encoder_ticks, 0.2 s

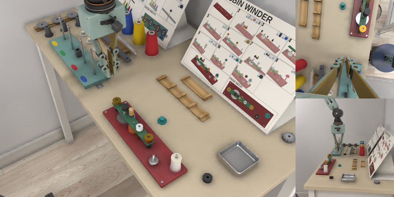R joints 5 34 114 -1 31 86, 722 -60 885, 1 -1 -100, -100 0 -1, 11. Torso joints 57. Camera 358 -846 1602, 39 59 -71, 83 -56 -1
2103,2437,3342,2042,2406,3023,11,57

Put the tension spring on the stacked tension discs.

2131,2407,3328,2045,2456,2993,0,57
